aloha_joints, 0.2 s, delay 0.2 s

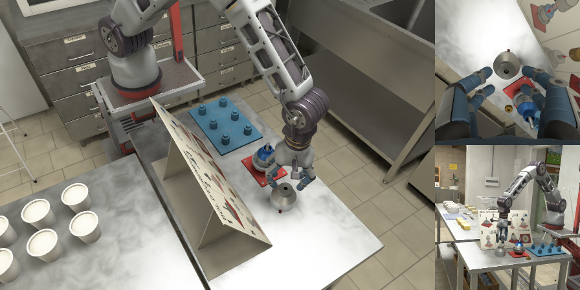R joints -20 44 91 0 45 146, 817 210 969, 1 0 -100, -60 -80 -1, 50, tips 19 -33 146, 18 33 146, -18 32 146, -18 -32 147. Torso joints 499. Base. Camera 1151 -187 1657, -58 32 -75, 49 87 -1
[-0.346, 0.767, 1.585, 0.000, 0.780, 2.556, 0.39, 0.019, -0.033, 0.146, 0.018, 0.033, 0.146, -0.018, 0.032, 0.146, -0.018, -0.032, 0.147, 0.499, 0.000, 0.000, 0.000]

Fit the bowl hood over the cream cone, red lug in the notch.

[-0.342, 0.787, 1.573, -0.001, 0.771, 2.704, 0.39, 0.019, -0.033, 0.146, 0.018, 0.033, 0.146, -0.018, 0.033, 0.146, -0.018, -0.033, 0.146, 0.499, 0.000, 0.000, 0.000]
